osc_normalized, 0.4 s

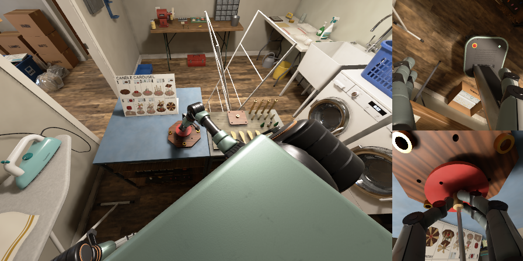R 570 -297 886, 35 16 -92, -28 96 6, 6, tips 0 -14 145, 12 8 146, -12 11 146. L 226 256 924, 0 4 -100, -3 -100 -4, 126, tips 0 75 145, 12 -74 147, -12 -74 147. Base. Camera 109 -44 1597, 45 -35 -82, -61 -79 0

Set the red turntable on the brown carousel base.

[-0.002, -0.001, -0.035, -0.035, 0.047, 0.013, 1.00, 0.000, 0.000, 0.000, 0.000, 0.000, 0.000, 0.000, 0.000, 0.000, 0.000, 0.000, 0.000, 0.000, 0.000, 0.000, -1.00, 0.000, 0.000, 0.000, 0.000, 0.000, 0.000, 0.000, 0.000, 0.000, 0.000, 0.000, 0.000]
